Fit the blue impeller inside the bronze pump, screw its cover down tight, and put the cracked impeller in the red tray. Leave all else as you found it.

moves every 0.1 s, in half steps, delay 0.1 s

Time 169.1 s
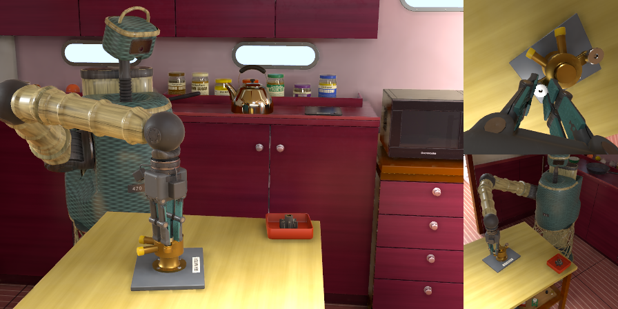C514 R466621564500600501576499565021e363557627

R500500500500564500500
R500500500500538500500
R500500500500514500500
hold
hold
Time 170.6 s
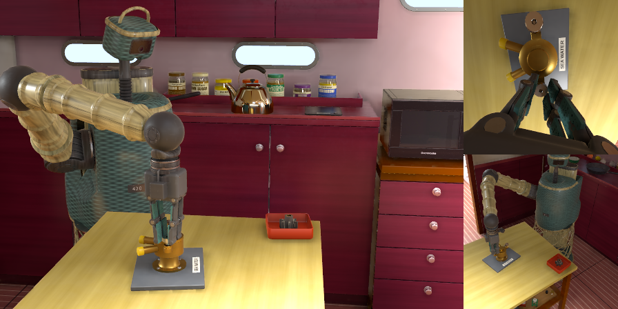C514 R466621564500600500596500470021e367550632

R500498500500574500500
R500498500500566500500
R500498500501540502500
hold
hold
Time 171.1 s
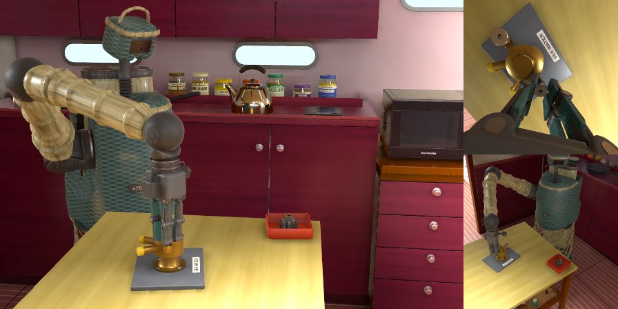C514 R467621564500600500567500425021e371545635

R500498500500470500510
R500498500500436500506
R498500501500410500500
R498500501500394500500
R500498500500390500500
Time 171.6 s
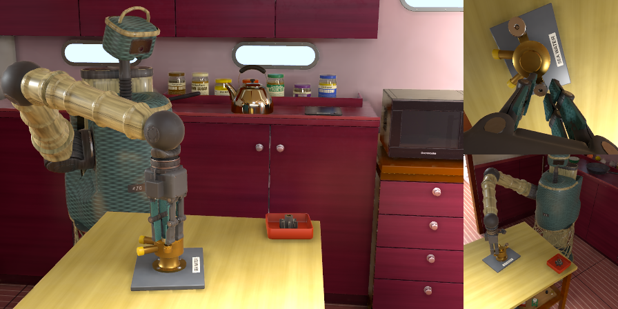C514 R466621565500600500590500457027e368548633

R500496500498392501500
R501498502498392501500
R501500502500392500500
R500500500500392500500
R500500500500392500500
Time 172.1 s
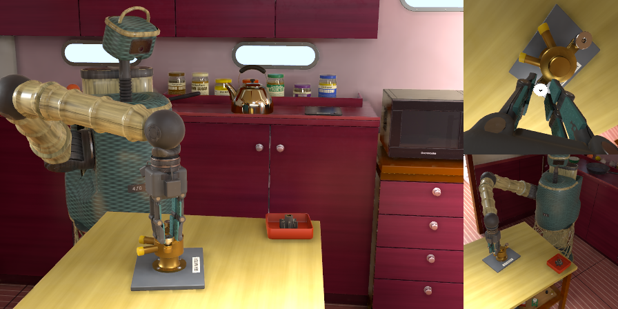C514 R466620565500600500589500545027e364556628

R501500502500392500500
R500500500500392500500
R500500500500394500500
R501500502500392500500
R501500502500392500500
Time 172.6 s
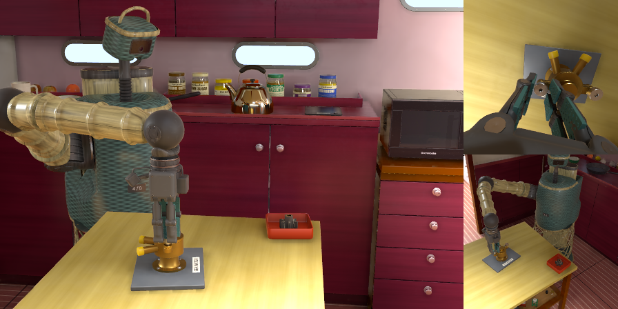C514 R466620564501600500500500600027e361564624

R500500500500394500500
R500500500498392501500
R501500502498392501500
R501500502500394500500
R500502500501394502500
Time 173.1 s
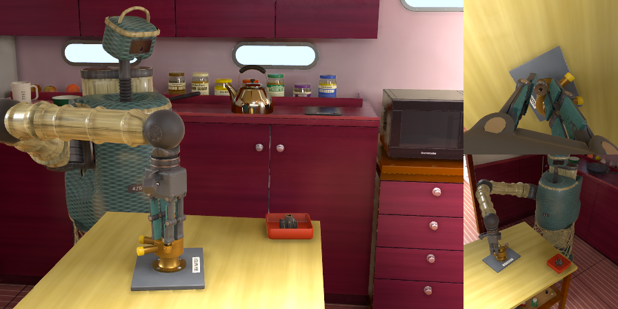C514 R467620564500600500416501554027e360570621

R500502500500394500500
R503502501500396500500
R500502500498398501500
R501504502500400500500
R501502502500408500500
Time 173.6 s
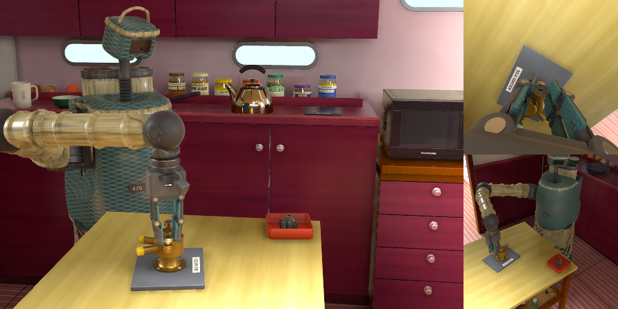C514 R466621564500600500408500461027e359575619

R500500500500426500488
R498500501500480500500
R499506503500538500500e498488504
R499504503499578503500e502470511
R499504503501598502500
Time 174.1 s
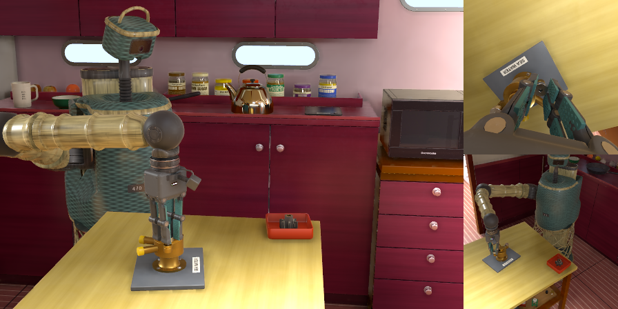C514 R466621564501600500432501427021e359576619

R499504503500606500492
R501504502500608500500
R501504502501610502500
R501504502501610502500
R501504502500610500500
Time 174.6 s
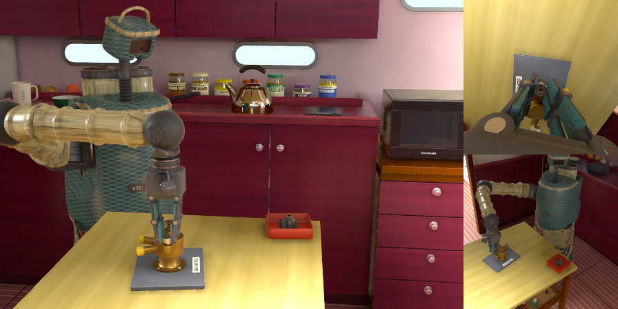C514 R466621564500600500402500518021e360570621

R500504500500610500500
R500504500502610499500
R500504500500610500500
R501504502500608500500e510468515
R501504502500610500500
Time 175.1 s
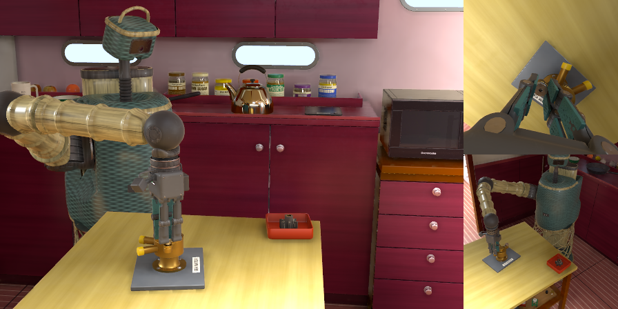C514 R466621564500600500462500593021e361564624

R501504502500610500500
R500504500500610500500
R500504500500608500500
R500504500502608499500
R500504500502608499500
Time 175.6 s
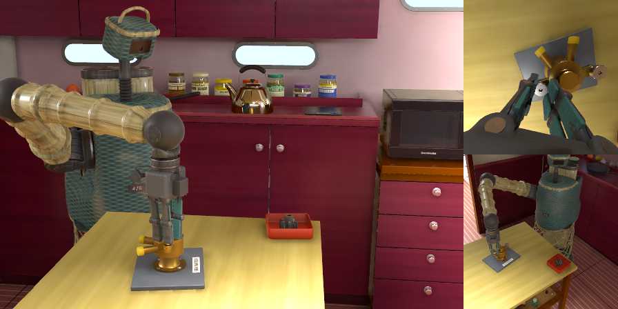C514 R466621564500600500558500582021e364556628

R500502500500610500500
R500502500501612502500
R500502500501612502500
R500502500500612500500e524464525
R500502500500610500500
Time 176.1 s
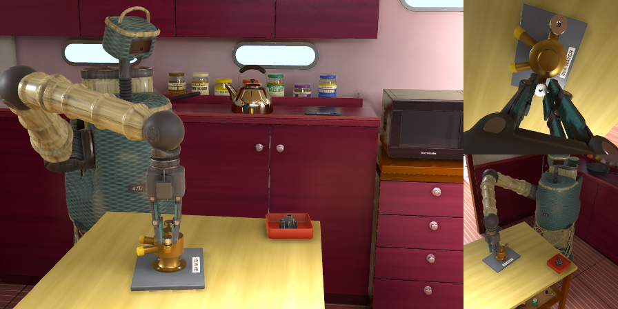C514 R466621564500600500600500493021e368549632

R500502500501596502500
R500502500501576502500
R500502500500544500500
hold
R500502500500502500500
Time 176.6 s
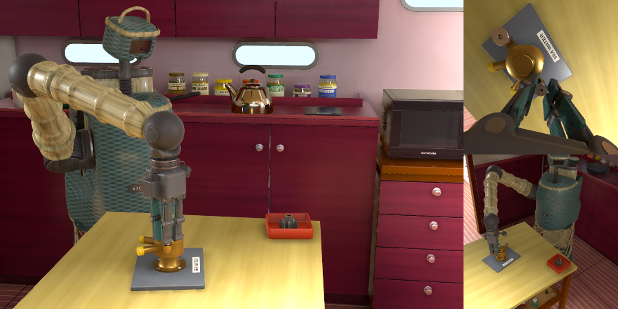C514 R466621564501600500568500427021e372542637

hold
hold
R500500500500500500500
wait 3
R500502500500468500510
R500502500498434501506
